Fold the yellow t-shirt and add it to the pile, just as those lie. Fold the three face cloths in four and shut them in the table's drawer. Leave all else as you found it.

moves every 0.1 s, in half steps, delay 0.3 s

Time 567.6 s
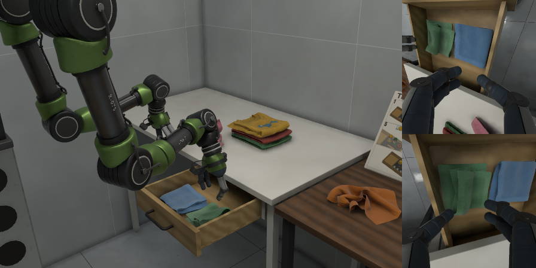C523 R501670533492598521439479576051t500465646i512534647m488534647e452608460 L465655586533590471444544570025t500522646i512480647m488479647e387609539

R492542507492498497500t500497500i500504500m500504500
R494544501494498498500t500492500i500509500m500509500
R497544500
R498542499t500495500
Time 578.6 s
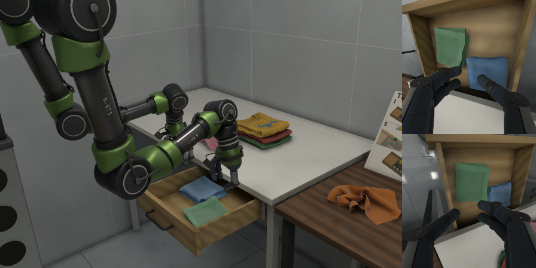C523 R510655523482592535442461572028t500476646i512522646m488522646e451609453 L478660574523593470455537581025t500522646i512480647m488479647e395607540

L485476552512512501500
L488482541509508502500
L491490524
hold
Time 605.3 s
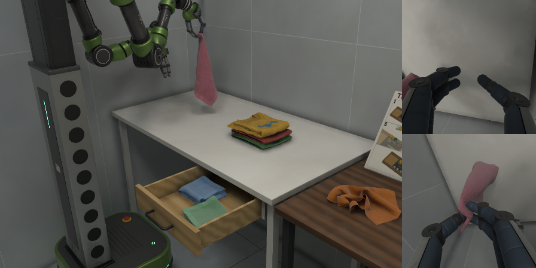C523 R492578739524595519413530461000t500495645i512504646m488505647e440583657 L444631771518595475467530590028t500523646i512478647m488479647e374591716

hold
hold
hold
hold
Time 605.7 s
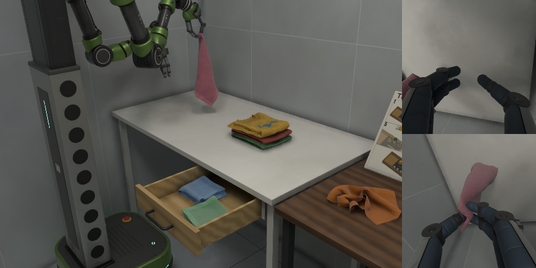C523 R492578739524595519413530461000t500495645i512504646m488505647e440583657 L444631771518595475467530590028t500523646i512478647m488479647e374591716

hold
hold
hold
hold
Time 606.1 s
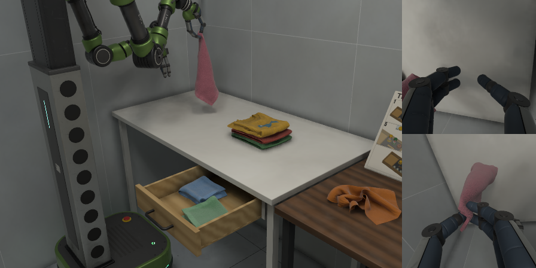C523 R492578739524595519413530461000t500495645i512504646m488505647e440583657 L444631771518595475467530590028t500523646i512478647m488479647e374591716

hold
hold
hold
hold
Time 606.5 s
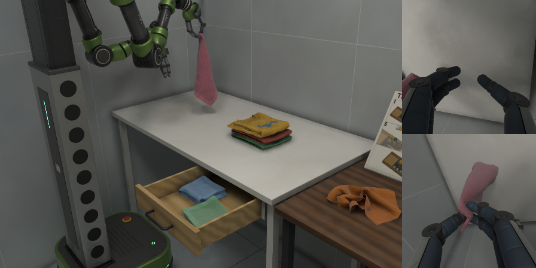C523 R492578739524595519413530461000t500495645i512504646m488505647e440583657 L444631771518595475467530590028t500523646i512478647m488479647e374591716

hold
hold
hold
hold
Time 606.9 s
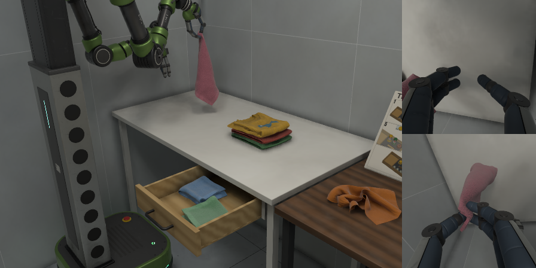C523 R492578739524595519413530461000t500495645i512504646m488505647e440583657 L444631771518595475467530590028t500523646i512478647m488479647e374591716

hold
hold
hold
hold
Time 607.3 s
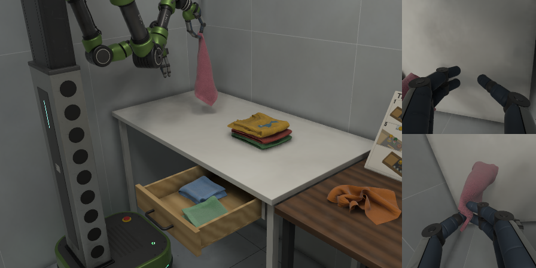C523 R492578739524595519413530461000t500495645i512504646m488505647e440583657 L444631771518595475467530590028t500523646i512478647m488479647e374591716

hold
hold
hold
hold
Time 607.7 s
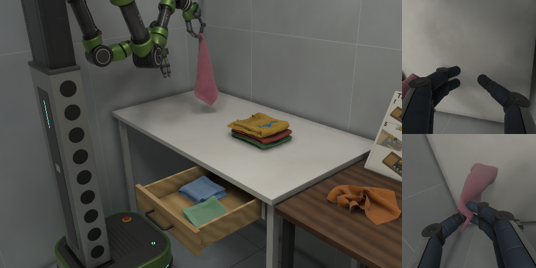C523 R492578739524595519413530461000t500495645i512504646m488505647e440583657 L444631771518595475467530590028t500523646i512478647m488479647e374591716

R498498499
R501500511500496500500
R506500525501492498500
R510502539501488498500
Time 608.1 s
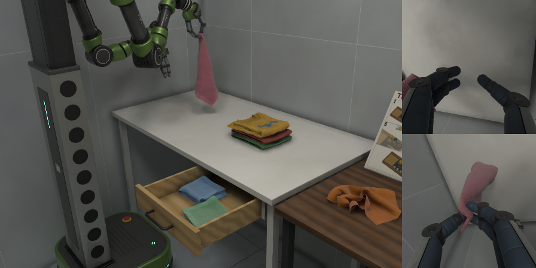C523 R492578739524595519413530461000t500495645i512504646m488505647e440583657 L444631771518595475467530590028t500523646i512478647m488479647e374591716

R512504546502486497500
R513506551502484497500
R512510553502480497500
R510514549502478497500
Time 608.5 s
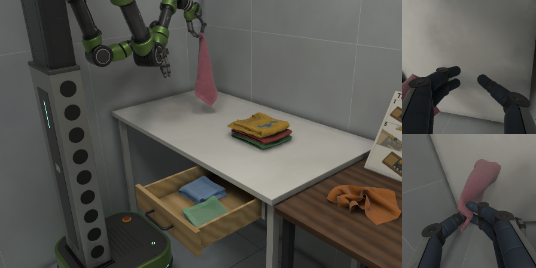C523 R493578744524595520415530456000t500495645i512504646m488505647e441582659 L444631771518595475467530590028t500523646i512478647m488479647e374591716

R507520539504476495500
R504528521504476495500
R497540500502478497500
R488558477501482498500
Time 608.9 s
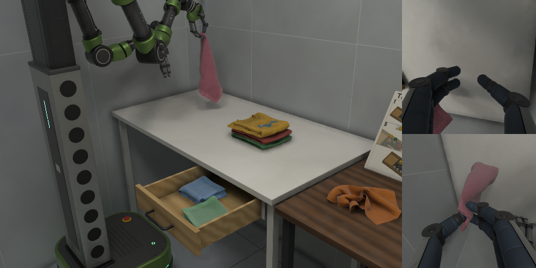C523 R495580754523594524422532447000t500495645i512504646m488505647e443580663 L444631771518595475467530590028t500523646i512478647m488479647e374591716

R480574461503486500500
R474584449502488501500
R473584445502490501500
R473578445500492500500t500524486
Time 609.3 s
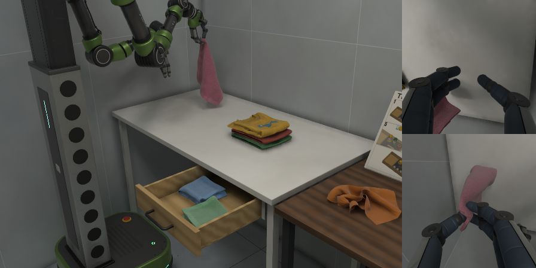C523 R494589754521594528430534437000t500495645i512504646m488505647e442582658 L444631771518595475467530590028t500523646i512478647m488479647e374591716

R470574445
R471570443
R471568441
R469566439
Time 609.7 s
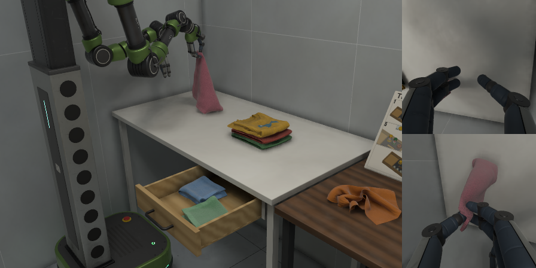C523 R489604745519594529434534434000t500495645i512504646m488505647e437589644 L444631771518595475467530590028t500523646i512478647m488479647e374591716

R468564438
R469566437
R469564437
R468566438
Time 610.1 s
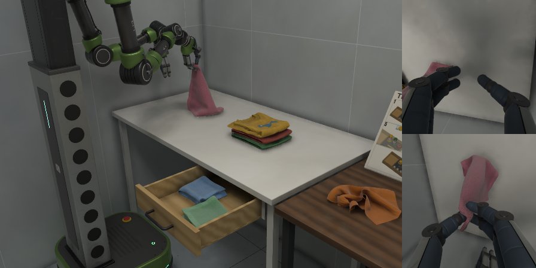C523 R484617734519594529434534433000t500495645i512504646m488505647e432592630 L444631771518595475467530590028t500523646i512478647m488479647e374591716

R468566441
R468568441499500502500
R468568441
R469566439499500502500
